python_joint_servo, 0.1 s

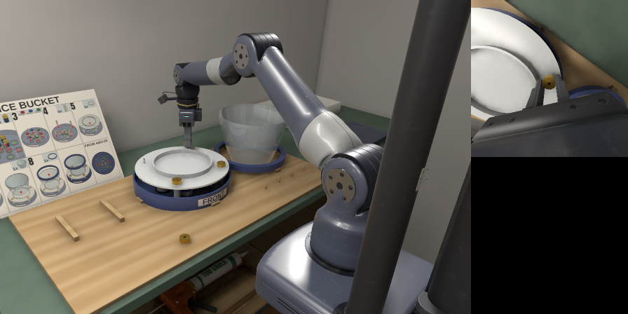R joints 7 66 38 0 77 -56, 694 -72 109, -1 0 -100, 76 -65 -1, 24. Torso joints 549. Base. Camera -206 607 583, 64 -64 -42, -69 -72 4
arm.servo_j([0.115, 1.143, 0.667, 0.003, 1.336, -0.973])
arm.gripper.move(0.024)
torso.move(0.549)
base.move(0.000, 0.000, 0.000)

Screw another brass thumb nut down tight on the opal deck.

arm.servo_j([0.116, 1.150, 0.671, 0.002, 1.324, -0.974])
arm.gripper.move(0.000)
